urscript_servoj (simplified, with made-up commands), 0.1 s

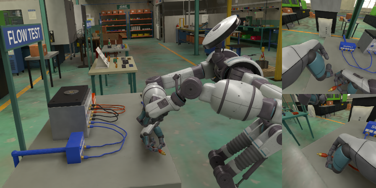R joints 111 -3 -90 94 -126 49 -101, 540 473 45, -34 43 -84, 79 61 -1, 0, tips 25 45 133, 28 66 136, 9 54 80. L joints 141 110 -92 123 -95 57 -121, 568 546 222, 29 -48 -82, -85 -53 1, 9, tips 24 -37 133, 26 -80 135, 8 -54 93. Torso joints 315. Base. Camera 516 1609 667, 8 -96 -28, -100 -6 -5
right: servoj([1.9414, -0.0551, -1.5624, 1.6463, -2.1939, 0.8571, -1.7623])
right: rq_move(255)
right: set_thumb([0.025, 0.045, 0.133])
right: set_index([0.028, 0.066, 0.136])
right: set_middle([0.009, 0.054, 0.080])
left: servoj([2.4684, 1.9122, -1.6125, 2.1451, -1.6552, 0.9861, -2.1156])
left: rq_move(235)
left: set_thumb([0.024, -0.037, 0.133])
left: set_index([0.026, -0.080, 0.135])
left: set_middle([0.008, -0.054, 0.093])
set_torso([0.315])
set_base([0.000, 0.000, 0.0000])

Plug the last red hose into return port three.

right: servoj([1.9488, -0.0572, -1.5568, 1.6458, -2.1834, 0.8609, -1.7651])
right: rq_move(254)
right: set_thumb([0.025, 0.053, 0.130])
right: set_index([0.029, 0.057, 0.132])
right: set_middle([0.009, 0.056, 0.079])
set_base([0.000, 0.000, 0.0002])
